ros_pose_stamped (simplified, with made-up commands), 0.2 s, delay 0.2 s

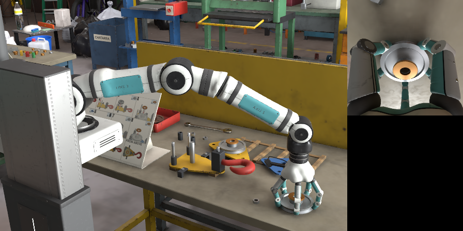R 382 -645 15, 0 0 -100, 68 -74 0, 97, tips 0 -59 146, 52 -18 146, 33 44 146, -33 46 146, -55 -19 146. Base. Camera -907 -1144 833, 74 57 -35, 59 -80 -4
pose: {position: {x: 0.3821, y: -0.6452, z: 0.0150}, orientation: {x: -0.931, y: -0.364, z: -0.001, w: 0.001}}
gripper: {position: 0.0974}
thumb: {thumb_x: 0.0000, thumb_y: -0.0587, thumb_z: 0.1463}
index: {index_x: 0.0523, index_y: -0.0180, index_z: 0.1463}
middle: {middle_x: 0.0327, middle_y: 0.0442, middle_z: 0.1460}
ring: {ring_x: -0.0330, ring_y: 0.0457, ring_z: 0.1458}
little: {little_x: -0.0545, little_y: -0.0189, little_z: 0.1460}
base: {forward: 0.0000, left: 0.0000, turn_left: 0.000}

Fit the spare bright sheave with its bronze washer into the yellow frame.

pose: {position: {x: 0.3821, y: -0.6459, z: 0.0192}, orientation: {x: -0.931, y: -0.364, z: -0.001, w: -0.001}}
gripper: {position: 0.0813}
thumb: {thumb_x: 0.0000, thumb_y: -0.0382, thumb_z: 0.1432}
index: {index_x: 0.0197, index_y: -0.0059, index_z: 0.1370}
middle: {middle_x: 0.0117, middle_y: 0.0166, middle_z: 0.1369}
ring: {ring_x: -0.0135, ring_y: 0.0174, ring_z: 0.1377}
little: {little_x: -0.0200, little_y: -0.0057, little_z: 0.1369}
base: {forward: 0.0000, left: -0.0001, turn_left: 0.000}
